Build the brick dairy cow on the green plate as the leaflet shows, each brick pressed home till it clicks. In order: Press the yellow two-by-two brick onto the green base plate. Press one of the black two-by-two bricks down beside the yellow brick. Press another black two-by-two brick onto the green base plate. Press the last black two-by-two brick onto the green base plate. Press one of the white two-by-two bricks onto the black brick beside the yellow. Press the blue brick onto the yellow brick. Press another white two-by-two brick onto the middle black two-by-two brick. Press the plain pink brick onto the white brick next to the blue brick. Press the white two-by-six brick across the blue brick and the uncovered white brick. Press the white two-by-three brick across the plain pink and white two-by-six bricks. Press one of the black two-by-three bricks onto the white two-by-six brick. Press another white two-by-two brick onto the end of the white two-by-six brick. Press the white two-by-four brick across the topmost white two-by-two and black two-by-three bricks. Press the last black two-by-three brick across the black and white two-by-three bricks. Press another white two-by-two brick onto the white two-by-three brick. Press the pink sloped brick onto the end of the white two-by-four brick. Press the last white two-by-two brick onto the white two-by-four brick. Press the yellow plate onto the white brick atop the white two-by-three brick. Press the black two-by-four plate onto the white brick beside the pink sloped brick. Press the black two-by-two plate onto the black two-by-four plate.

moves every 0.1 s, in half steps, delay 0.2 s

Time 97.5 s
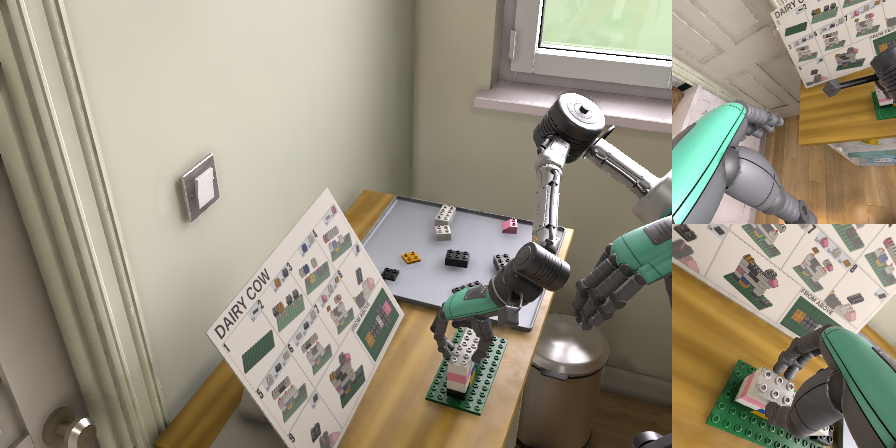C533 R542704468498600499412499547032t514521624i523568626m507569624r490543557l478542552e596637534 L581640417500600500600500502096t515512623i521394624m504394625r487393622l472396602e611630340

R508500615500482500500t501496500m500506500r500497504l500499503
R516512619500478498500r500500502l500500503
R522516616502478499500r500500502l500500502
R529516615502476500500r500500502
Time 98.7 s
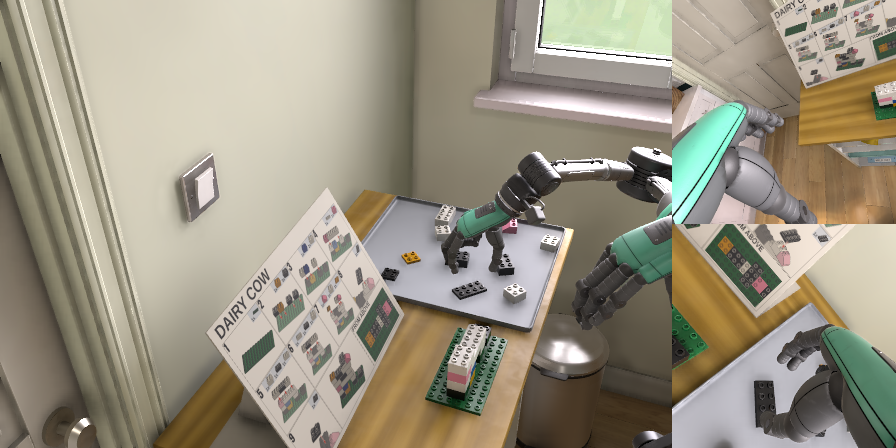C533 R559706529499600499400500507057t515511624i523583626m507582625r490540565l479539559e654685568 L581640417500600500600500502096t515512623i521394624m504394625r487393622l472396602e611629340

R565524575500486498500
R549528553500492498500
R532526530
R513516513
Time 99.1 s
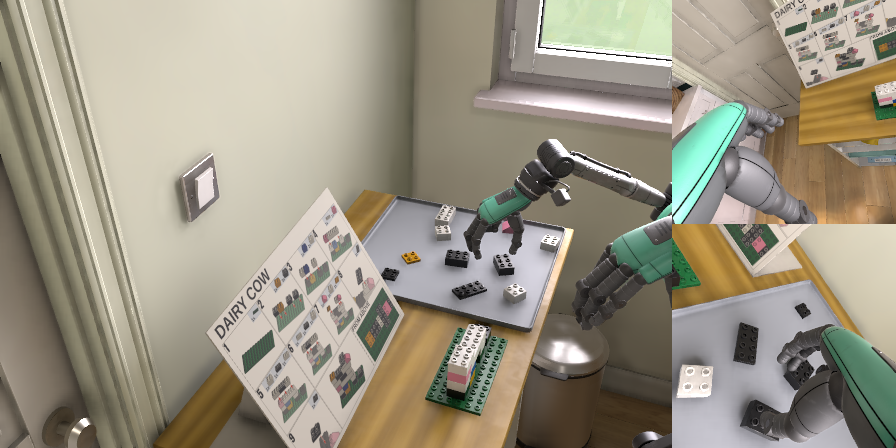C533 R573710547500600499400500494057t515511624i523583626m507582625r490540566l479539560e671701560 L581640417500600500600500502096t515512623i521394624m504394625r487393622l472396602e611630340

hold
hold
hold
R500516500500498500500t500503500i500498500m500498500
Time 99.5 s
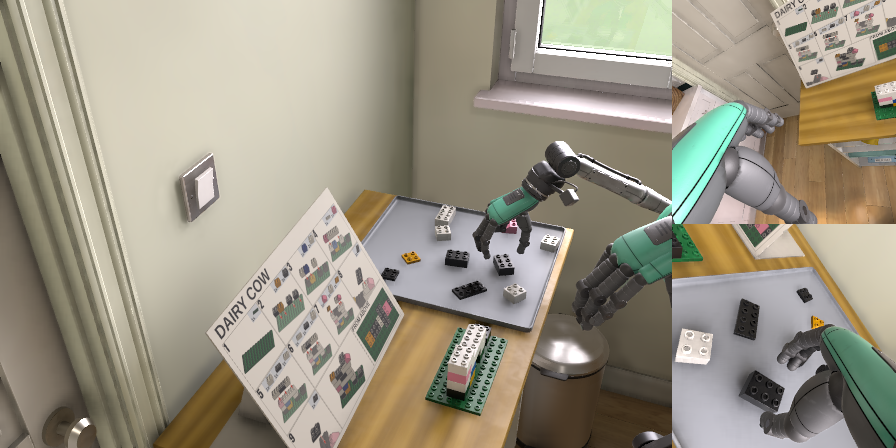C533 R577714551500600499400500493057t515511624i523583626m507582625r490540566l479539560e676704556 L581640417500600500600500502096t515512623i521394624m504394625r487393622l472396602e611630340

R500530500t500505500i500496500m500495500
R500536500t500505500i500496500
R500528498t500505500i500495500m500495500
R502516499t500504500i500495500m500495500
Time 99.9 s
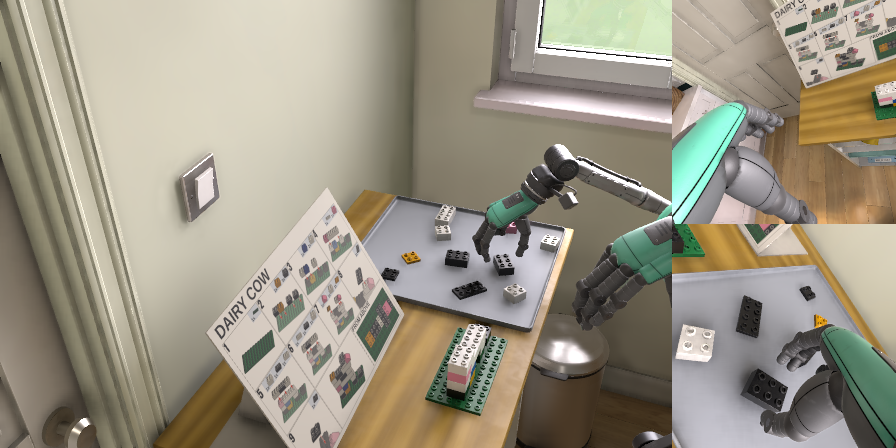C533 R577717551500600500400500492052t515513624i523581626m507580625r490540566l479539560e677705556 L581640417500600500600500502096t515512623i521394624m504394625r487393622l472396602e611630340

Rt500504500i500494500m500496500
R500500500t500504500i500494500m500496500
Rt500504500i500494500m500496500
Rt500504500i500494500m500496500
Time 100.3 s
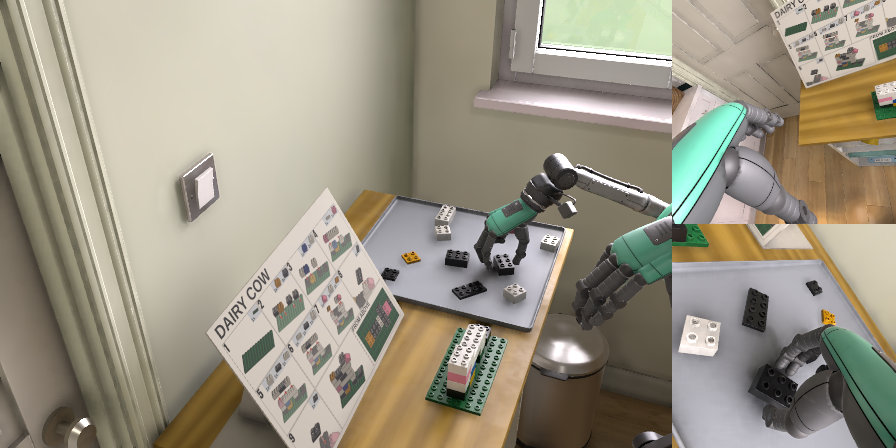C533 R577721551500600499400500492040t515519624i523574626m507574625r490540566l479539560e678706554 L581640417500600500600500502096t515512623i521394624m504394625r487393622l472396602e611630340

R500496500t500504500i500494500m500496500
R500482500t500504500i500494500m500496501
R499466498t500499500i500499499m500496500
R483450484500502500500i500500499m500495500
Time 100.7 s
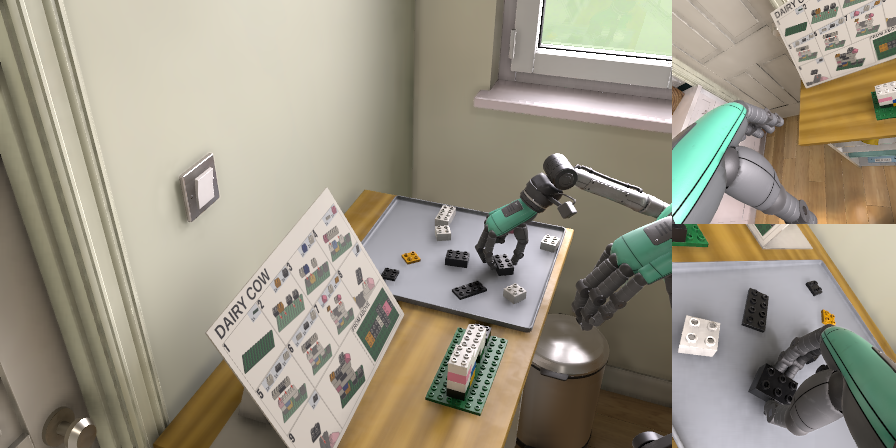C533 R577721551500600499400500492030t515523624i523567626m507569625r490540566l479539560e678706554 L581640417500600500600500502096t515512623i521394624m504394625r487393622l472396602e611630340

R465442467500506498500t500506499i500496499m500499499
R445448446500512500500t501513498i500493499m499499499r500501498l500501498e436442547
R434460431500516500500t501516497i499492499m499497498r500500497l501500497
R433472419500520500500t501514497m500495498l501501497
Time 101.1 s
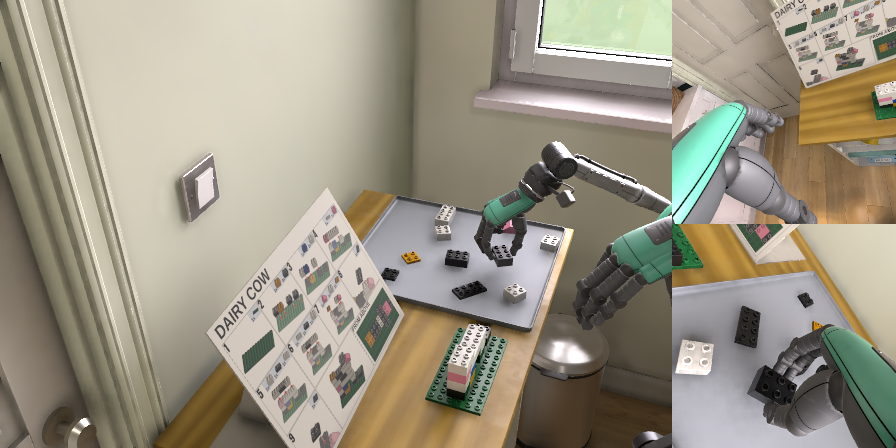C533 R574712548500600500400500494029t515521625i524566625m507565626r490540566l479539560e672702559 L581640417500600500600500502096t515512623i521394624m504394625r487393622l472396602e611630340

R436476413500522500500t501512497i499492498r500500497l501501497
R441478408500522502500r500500497
R446480405500522502500r500500497l500500498
R453480401500524502500
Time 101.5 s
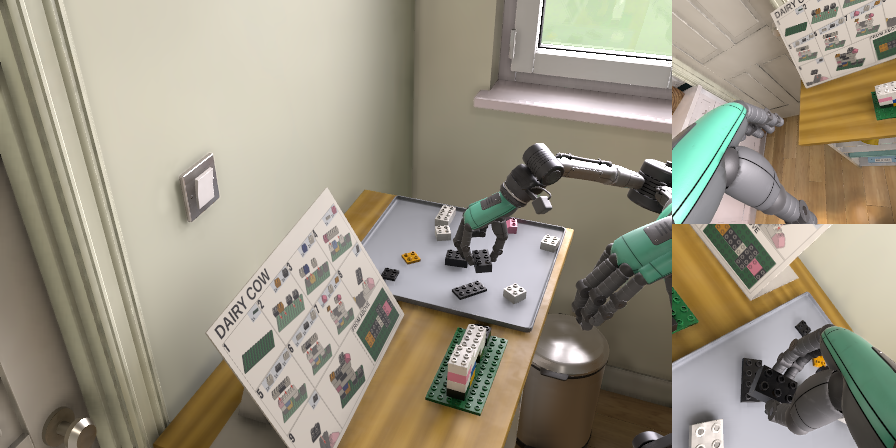C533 R561706532501600500400501507027t515524624i524565626m507566625r491540563l479540556e656686568 L581640417500600500600500502096t515512623i521394624m504394625r487393622l472396602e611630340

R462480397500524502500r499500497l500500498
R471480395500522502500
R478480392500522500500t502513498r500501498l500501498e398402452
R484482392498522500500e402410436
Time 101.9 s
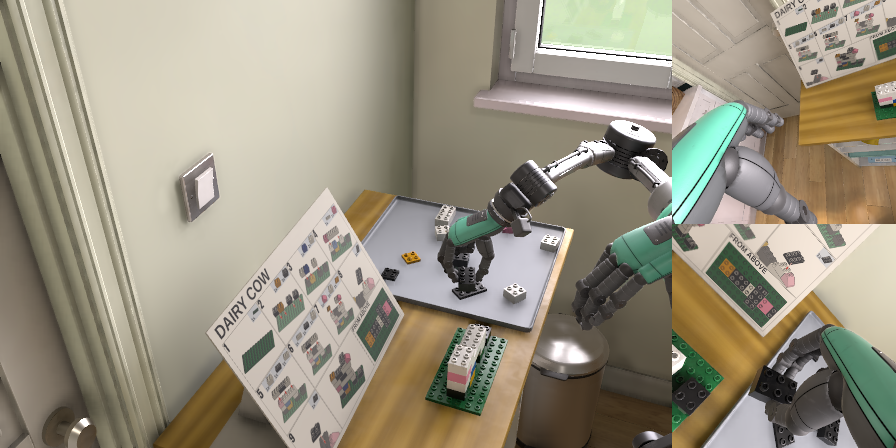C533 R551702513501600501403501523027t515524624i524565626m507566625r490540559l479540554e635664568 L581640417500600500600500502096t515512623i521394624m504394625r487393622l472396602e611630340

R491488389498520500500e407422425
R496498401498516501500r500501499l500501499
R502512414500510500500
R503522445500506500500
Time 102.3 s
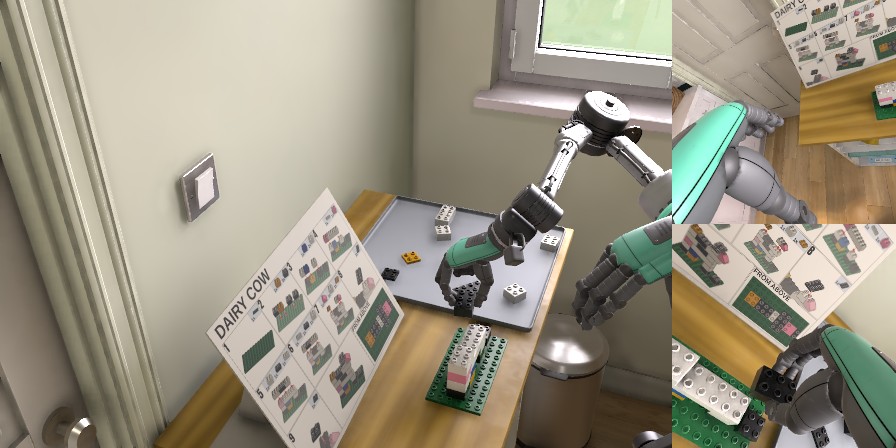C533 R547699492501600501407501538027t515524625i524565626m507566625r490541557l479541552e615645556 L581640417500600500600500502096t515512623i521394624m504394625r487393622l472396602e611630340

R502528476t503513497i498492498r499501499
R501520496498500501500
R502508500
hold
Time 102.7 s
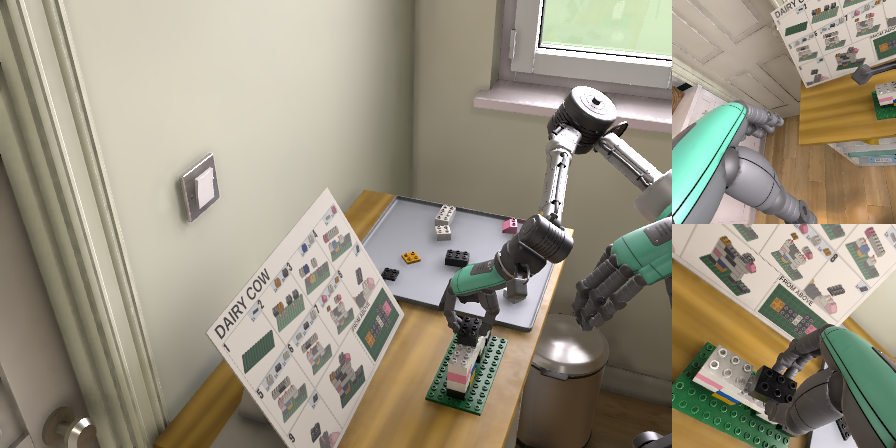C533 R547703479501600501410500543027t515524625i524565626m507566625r490542556l478542551e605639546 L581640417500600500600500502096t515512623i521394624m504394625r487393622l472396602e611630340

hold
R501500496492502506500
R501502494487502513500
R503504497489502510500
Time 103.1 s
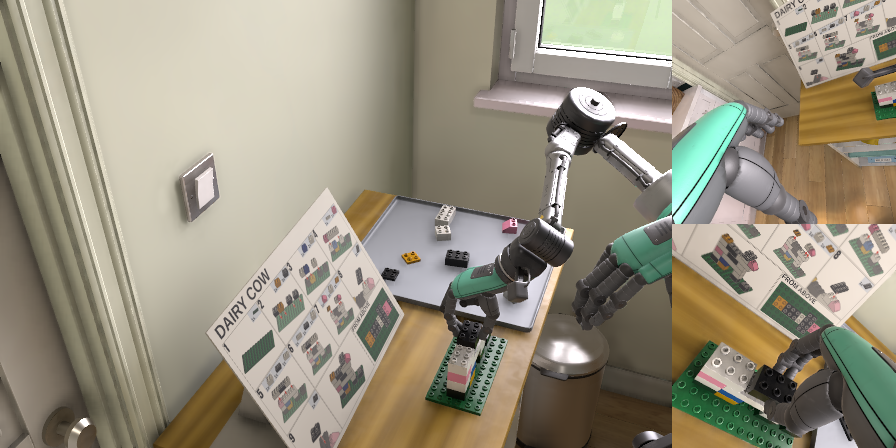C533 R547704479500600500409500542027t516524625i523565626m507566625r490542556l478542551e605640546 L581640417500600500600500502096t515512623i521394624m504394625r487393622l472396602e611630340

R502504499
R500506500
R500508500t501512497i499491497m499496499r500501500
R500506500
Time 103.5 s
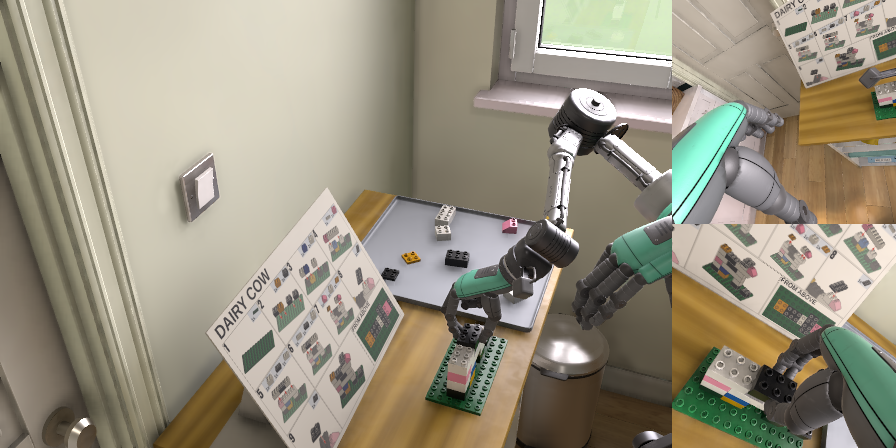C533 R548704478495600494410498544027t516524625i523565626m507566625r490542556l478542551e606641548 L581640417500600500600500502096t515512623i521394624m504394625r487393622l472396602e611630340

hold
hold
hold
R500512500t501516496i499490497
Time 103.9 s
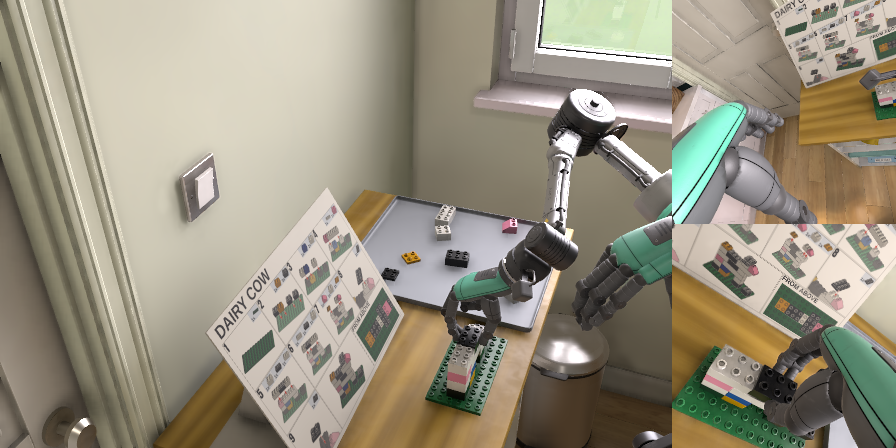C533 R547705478495600494410498543027t516523624i524565626m506566625r490543556l478542551e606641548 L581640417500600500600500502096t515512623i521394624m504394625r487393622l472396602e611630340

R500522500t501524493i498486495m500492497
R502528500t502527492i498485495m500491497
R500530500500500500500
Ri498486496m499489496
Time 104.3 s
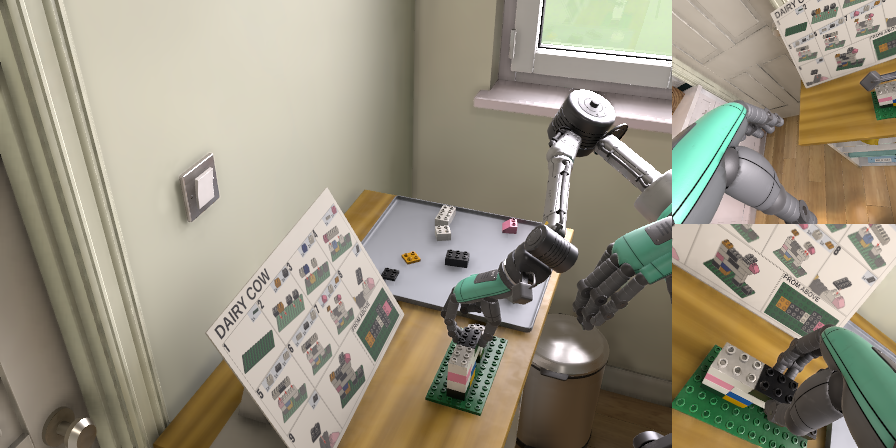C533 R547707478494600494410497544026t515524624i523565625m506565625r490543556l478542551e606642548 L582640417500600500600500502096t515512623i521394624m504394625r487393622l472396602e611630340

R501528502
hold
hold
R501514502t502520495i499489497m500492497
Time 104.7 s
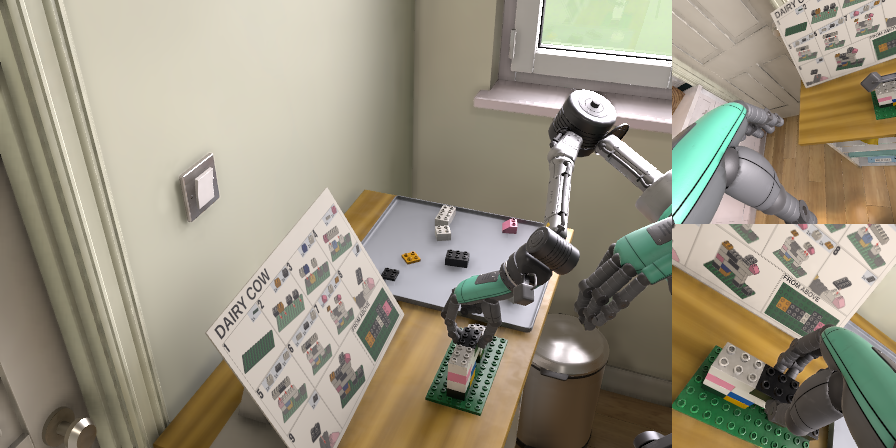C533 R547707478493600494410496544026t515524624i523565625m506565624r490543556l478542551e606642548 L582640417500600500600500502096t515512623i521394624m504394625r487393622l472396602e611630340

R500504502t501507499i500496499m500497499
R500502502t500499500i499500500m499500500
R502500500t500499500i500501500m500501500
R502484500t500499500i500502500m500502500e501502502
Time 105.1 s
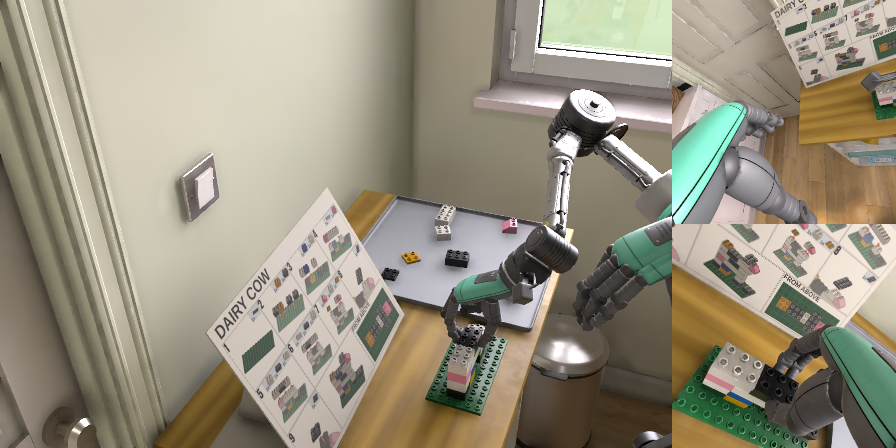C533 R547707478494600494410498543027t515523624i524565625m506566624r490543556l478542551e606642548 L581640417500600500600500502096t515512623i521394624m504394625r487393622l472396602e611630340

R501466506t500499500i500502500m500502500
R500456535500498500500t500495500i500507500m500506500r500499501l500499501
R501462568502496500500t500490500i500513500m500512501r500500503l500500503
R502482597502492500500t500490500i500513500m501513501r500499504l500499504
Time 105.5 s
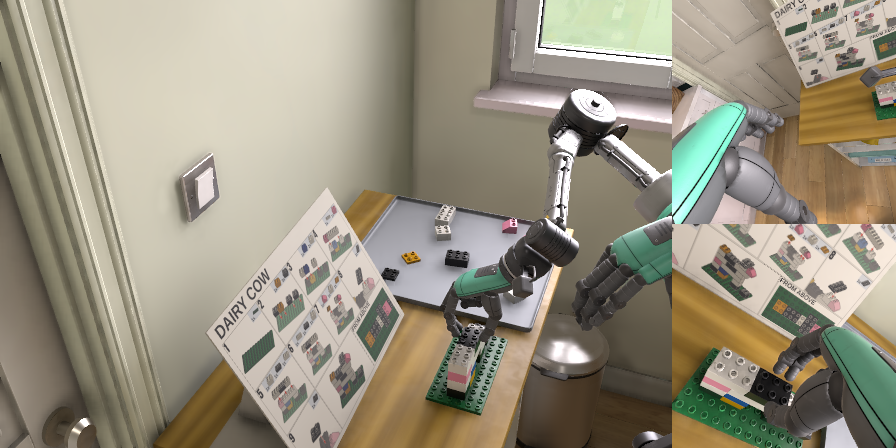C533 R547703479494600494410498543032t515521624i523568626m505568624r490543556l478542551e607642548 L581640417500600500600500502096t515512623i521394624m504394625r487393622l472396602e611630340

R502500613502488499500t500494500r500497505l501497504
R501512619503484497500t500498500r500497504l501497504
R501514619503482497500r500498503l501499504
R503514618504482499500r500500502
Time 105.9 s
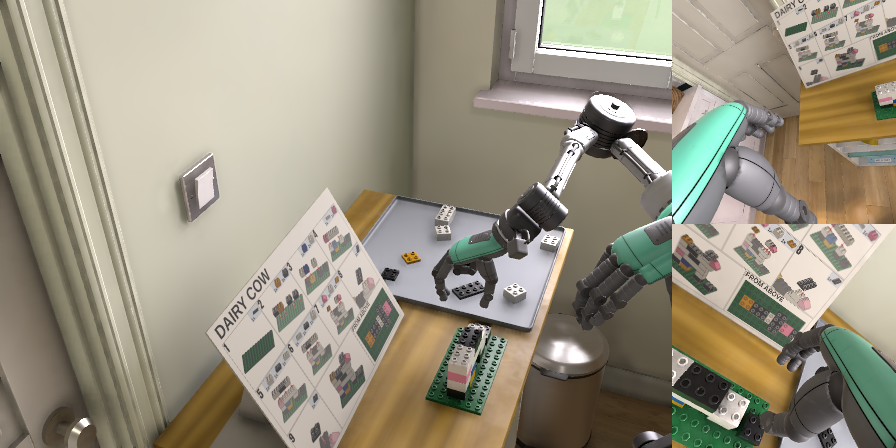C533 R548700499495600494407498537056t515511624i523582626m506582625r490540562l478539556e621650561 L581640417500600500600500502096t515512623i521394624m504394625r487393622l472396602e611630340

R503514618504482499500r500500502
R503516620504482499500l500500501
R501516619503482497500r500501501e561568504
R501516617505482497500r500501501e552556498
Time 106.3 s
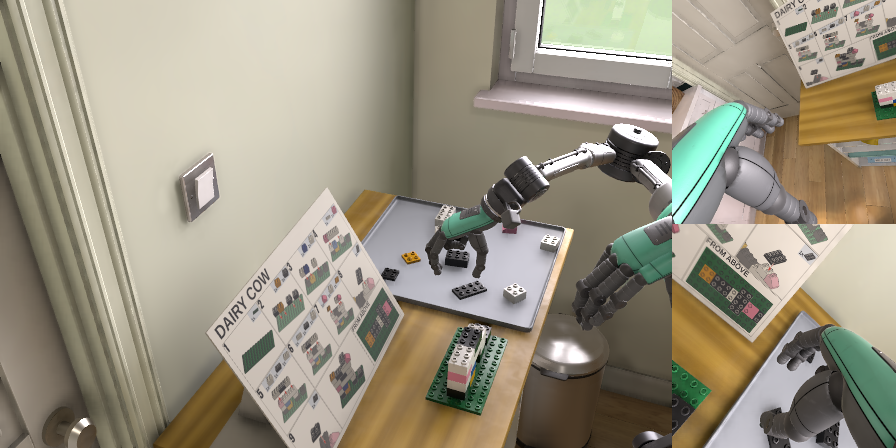C533 R548702523497600496403498525056t515511624i523582626m506582625r490539565l479539559e639669569 L581640417500600500600500502096t515512623i521394624m504394625r487393622l472396602e611630340

R503516618504482499500e544540496
R504514616504482499500
R503518618505482497500
R499510617504482499500
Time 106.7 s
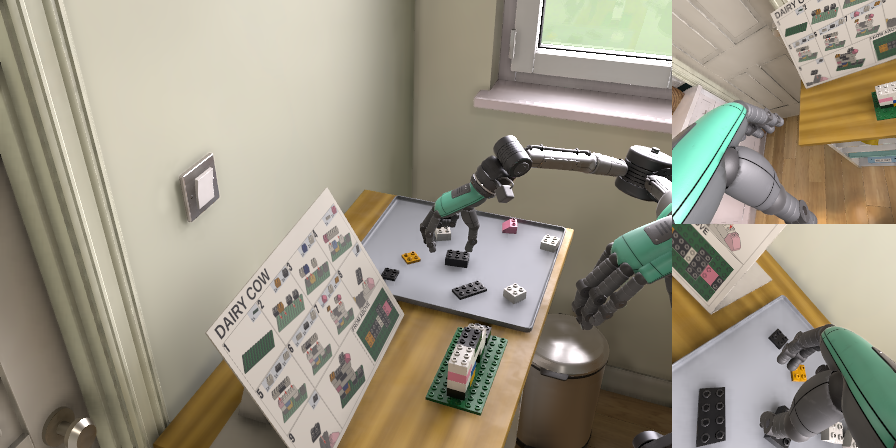C533 R549706547499600497401499512056t515511624i523582626m506582625r490540566l478539560e651681569 L581640417500600500600500502096t515512623i521394624m504394625r487393622l472396602e611629340

R502516615504482499500
R504518608504486501500
R503522595502490500500
R501526568
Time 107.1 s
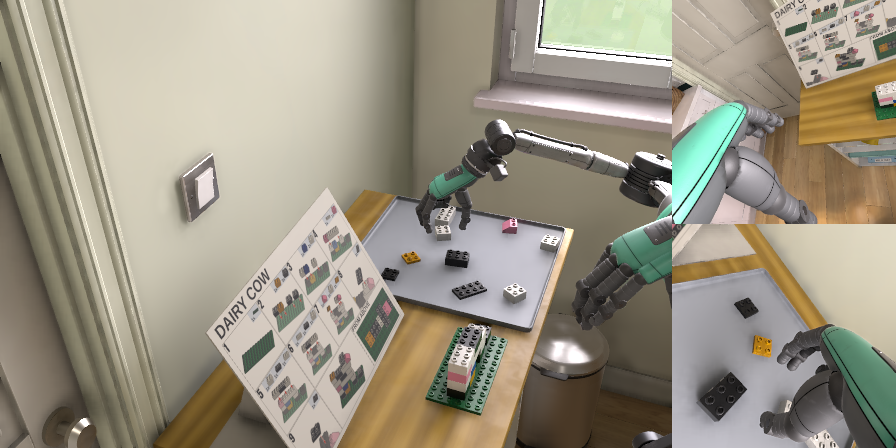C533 R549709570501600499400501500056t515511624i523582626m506582625r490540566l478539560e654685568 L581640417500600500600500502096t515512623i521394624m504394625r487393622l472396602e611630340

R501526541502498500500
R500516518
hold
hold
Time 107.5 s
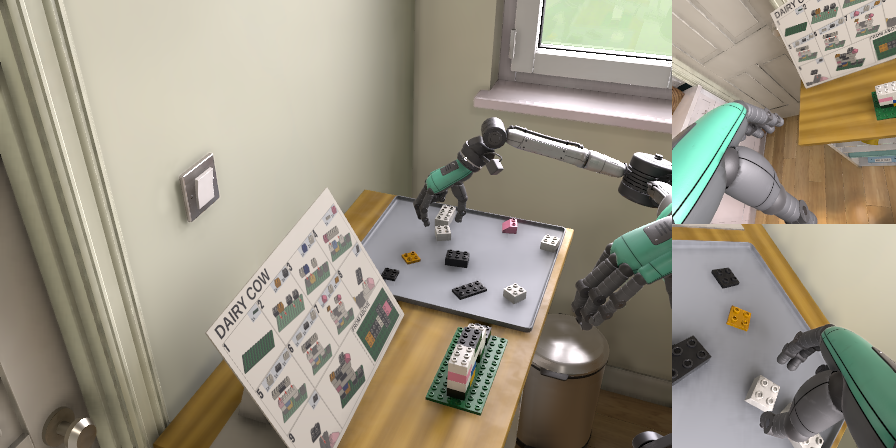C533 R549714583500600500400500497056t515511624i523582626m506582625r490540566l478539560e653685568 L581640417500600500600500502096t515512623i521394624m504394625r487393622l472396602e611630340

hold
hold
R500516498t500503500i501498500m500497500
R500530498502498499500t500505500i501495500m500495500
R502536500t500505500i500495500m500495500
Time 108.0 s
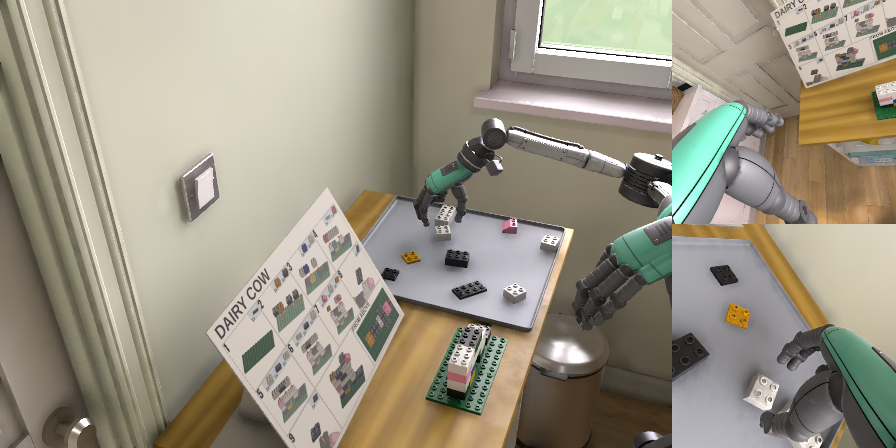C533 R549714583500600500400500497056t515511624i523582626m506582625r490540566l478539560e653685568 L581640417500600500600500502096t515512623i521394624m504394625r487393622l472396602e611630340

R502528500t500504500i500495500m500495500
R500516500t500504500i500495500m500495500
Rt500504500i500494500m500495500
Rt500504500i500494500m500495500
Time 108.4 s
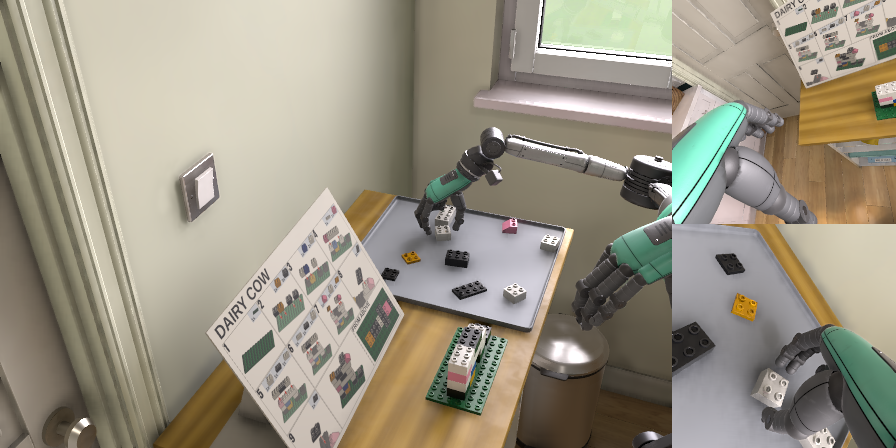C533 R550720583501600501400501496046t515516624i524577626m506576625r490540566l478539560e654687568 L581640417500600500600500502096t515512623i521394624m504394625r487393622l472396602e611630340

Rt500504500i500494500m500495500
Rt500504500i500494500m500495500
R500496500t500505500i500494500m500495500
R500482500t500505500i500494500m500494500e502492500
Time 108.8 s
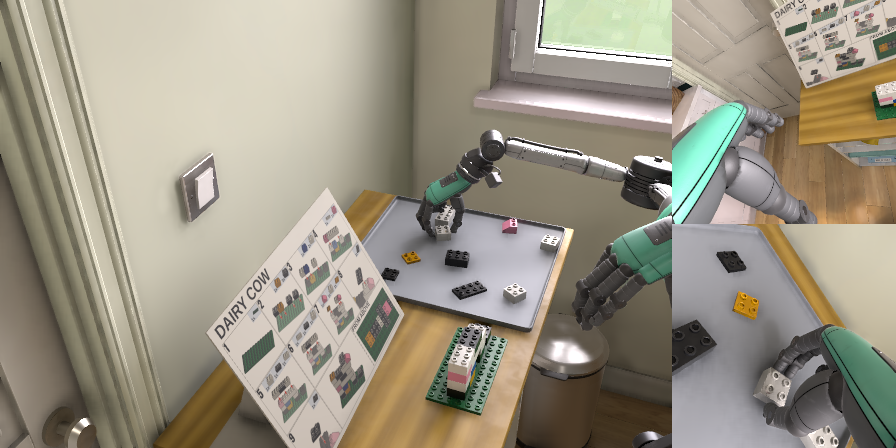C533 R549721583501600501400501496034t515521624i524569626m506570626r490540566l478539560e654687568 L581640417500600500600500502096t515512623i521394624m504394625r487393622l472396602e611630340

R501464494t500501500i500498500m500499500e500488502
R502448474500502500500t500506499i499497499m500498499
R502442449500506500500t501511497i499495498m500497498r500500497l501500498
R502448422500510500500t501514497i499494498m500495498
